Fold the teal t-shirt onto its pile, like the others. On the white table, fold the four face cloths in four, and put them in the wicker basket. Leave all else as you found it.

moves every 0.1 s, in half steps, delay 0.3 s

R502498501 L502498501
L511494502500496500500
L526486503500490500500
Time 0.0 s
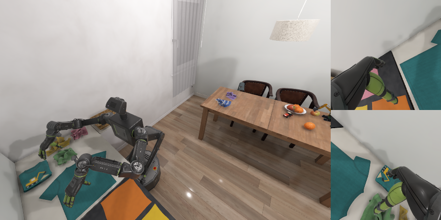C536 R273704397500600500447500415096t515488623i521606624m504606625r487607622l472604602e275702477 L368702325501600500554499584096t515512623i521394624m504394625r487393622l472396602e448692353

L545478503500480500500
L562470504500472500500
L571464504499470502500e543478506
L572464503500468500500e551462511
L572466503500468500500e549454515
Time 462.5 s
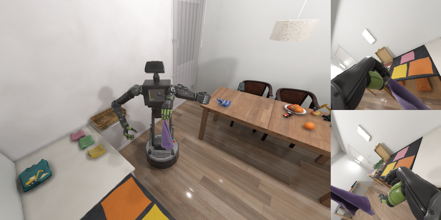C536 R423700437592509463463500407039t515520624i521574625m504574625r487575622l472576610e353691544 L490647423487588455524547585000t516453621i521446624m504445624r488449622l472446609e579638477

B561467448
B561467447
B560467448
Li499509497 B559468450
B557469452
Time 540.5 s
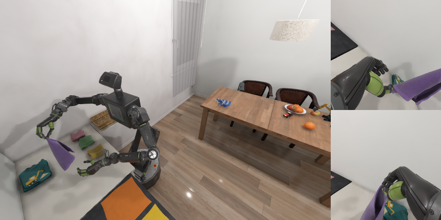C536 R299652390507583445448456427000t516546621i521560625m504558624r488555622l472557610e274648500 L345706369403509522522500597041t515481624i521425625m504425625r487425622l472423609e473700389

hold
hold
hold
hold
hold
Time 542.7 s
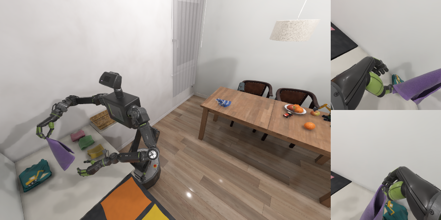C536 R299652390507583445448456427000t516546621i521560625m504558624r488555622l472557610e274648500 L345706369403509522522500597041t515481624i521425625m504425625r487425622l472423609e473700389

hold
hold
hold
hold
hold
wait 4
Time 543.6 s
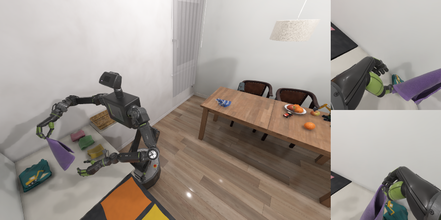C536 R299652390507583445448456427000t516546621i521560625m504558624r488555622l472557610e274648500 L345706369403509522522500597041t515481624i521425625m504425625r487425622l472423609e473700389

hold
hold
hold
hold
hold
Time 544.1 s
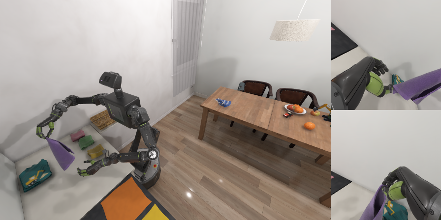C536 R299652390507583445448456427000t516546621i521560625m504558624r488555622l472557610e274648500 L345706369403509522522500597041t515481624i521425625m504425625r487425622l472423609e473700389

hold
hold
hold
hold
hold
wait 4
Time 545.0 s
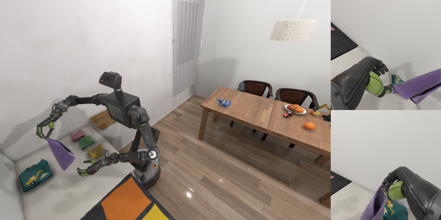C536 R299652390507583445448456427000t516546621i521560625m504558624r488555622l472557610e274648500 L345706369403509522522500597041t515481624i521425625m504425625r487425622l472423609e473700389

hold
hold
hold
hold
hold
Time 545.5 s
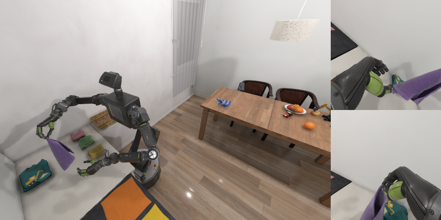C536 R299652390507583445448456427000t516546621i521560625m504558624r488555622l472557610e274648500 L345706369403509522522500597041t515481624i521425625m504425625r487425622l472423609e473700389

hold
hold
hold
hold
hold
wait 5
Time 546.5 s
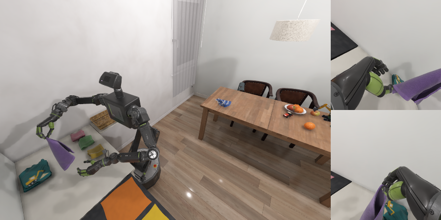C536 R299652390507583445448456427000t516546621i521560625m504558624r488555622l472557610e274648500 L345706369403509522522500597041t515481624i521425625m504425625r487425622l472423609e473700389

hold
hold
hold
hold
hold
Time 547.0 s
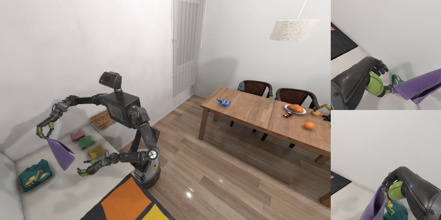C536 R299652390507583445448456427000t516546621i521560625m504558624r488555622l472557610e274648500 L345706369403509522522500597041t515481624i521425625m504425625r487425622l472423609e473700389

hold
hold
hold
hold
hold
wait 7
